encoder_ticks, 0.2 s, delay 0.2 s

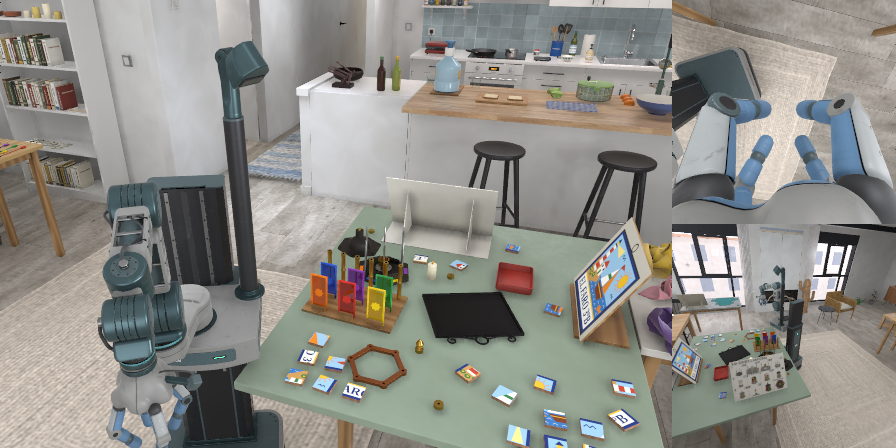R joints 7 -16 -4 116 0 68 68, 519 24 1028, 0 0 -100, 51 -86 0, 50, tips 0 -35 157, 34 0 157, 0 34 157, -34 0 158. Torso joints 588. Base. Camera 1222 295 1801, -89 9 -45, 10 100 0
2132,1865,2002,3368,2049,2821,2821,50,0,-35,157,34,0,157,0,34,157,-34,0,158,588,0,0,2048

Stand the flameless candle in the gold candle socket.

2132,1864,1999,3370,2050,2821,2820,50,0,-34,157,34,0,158,0,34,158,-34,0,158,588,-54,0,2049
